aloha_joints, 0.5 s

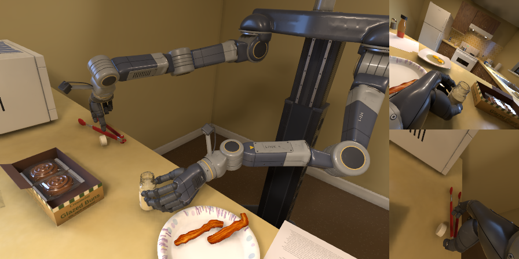R joints 24 81 -68 23 31 -99 98, 624 -459 1002, -4 1 -100, -26 -97 0, 62, tips 15 8 124, 24 85 125, 7 85 125, -10 40 66, -21 39 60. L joints 1 46 -65 58 -34 -35 153, 687 -103 970, 56 -74 -38, -82 -56 -11, 36, tips 15 -22 124, 21 -73 125, 4 -72 125, -12 -67 121, -28 -68 109. Torso joints 634. Camera 964 262 1380, -68 -57 -46, -67 74 6
[0.011, 0.806, -1.135, 1.013, -0.597, -0.617, 2.669, 0.37, 0.015, -0.022, 0.124, 0.021, -0.073, 0.125, 0.004, -0.072, 0.125, -0.012, -0.067, 0.121, -0.028, -0.068, 0.109, 0.421, 1.422, -1.191, 0.396, 0.533, -1.728, 1.716, 0.64, 0.015, 0.008, 0.124, 0.024, 0.085, 0.125, 0.007, 0.085, 0.125, -0.010, 0.040, 0.066, -0.021, 0.039, 0.060, 0.634]

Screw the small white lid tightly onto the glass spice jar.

[0.010, 0.807, -1.135, 1.011, -0.599, -0.617, 2.670, 0.22, 0.015, -0.051, 0.115, 0.020, -0.055, 0.120, 0.004, -0.062, 0.122, -0.012, -0.064, 0.121, -0.028, -0.068, 0.109, 0.420, 1.392, -1.190, 0.394, 0.524, -1.705, 1.733, 0.54, 0.015, 0.013, 0.124, 0.024, 0.080, 0.125, 0.007, 0.080, 0.125, -0.010, 0.040, 0.066, -0.021, 0.040, 0.059, 0.634]
